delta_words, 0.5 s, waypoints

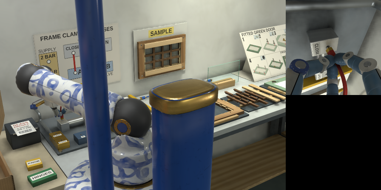R -375 692 1485, 6 87 49, -6 -49 87, 2, tips 0 -6 145, 9 4 146, -10 4 146. Base. Camera 1587, -1 38 92, 100 2 0

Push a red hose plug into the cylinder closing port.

R right 1 down 4 away 1 tipnear 7 ccw 1 tipleft 2 close 2t500503499i493497496m508497496 B500500500
